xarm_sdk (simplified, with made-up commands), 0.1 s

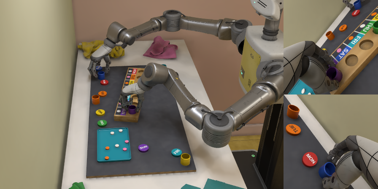R 814 -219 44, 0 0 -100, 91 42 0, 44, tips 14 20 134, 26 81 136, 7 81 135, -11 43 71. L 674 134 63, 0 0 -100, -90 44 0, 29, tips 15 -27 134, 26 -73 135, 7 -72 135, -11 -44 65. Base. Camera 748 1506 1015, -7 -84 -54, -100 8 0
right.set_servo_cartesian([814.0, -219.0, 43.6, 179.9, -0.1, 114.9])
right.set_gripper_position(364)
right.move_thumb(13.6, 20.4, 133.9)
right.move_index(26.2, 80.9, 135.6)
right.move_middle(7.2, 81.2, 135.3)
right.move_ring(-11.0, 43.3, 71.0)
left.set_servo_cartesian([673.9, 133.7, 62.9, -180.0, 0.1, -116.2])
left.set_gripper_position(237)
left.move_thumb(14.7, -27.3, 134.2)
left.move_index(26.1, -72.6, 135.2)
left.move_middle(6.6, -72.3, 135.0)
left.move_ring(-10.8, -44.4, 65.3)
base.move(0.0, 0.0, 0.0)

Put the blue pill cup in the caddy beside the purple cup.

right.set_servo_cartesian([813.9, -218.9, 43.9, 179.9, 0.0, 114.9])
right.move_thumb(13.4, 20.2, 133.9)
right.move_index(26.2, 81.0, 135.6)
right.move_ring(-11.0, 43.1, 70.3)
left.set_servo_cartesian([673.9, 133.7, 60.6, -179.9, 0.1, -116.2])
left.set_gripper_position(118)
left.move_thumb(14.7, -33.0, 133.4)
left.move_index(25.6, -69.5, 134.6)
left.move_middle(6.6, -70.1, 134.4)
left.move_ring(-10.8, -44.5, 65.2)
base.move(-0.1, 0.0, 0.0)
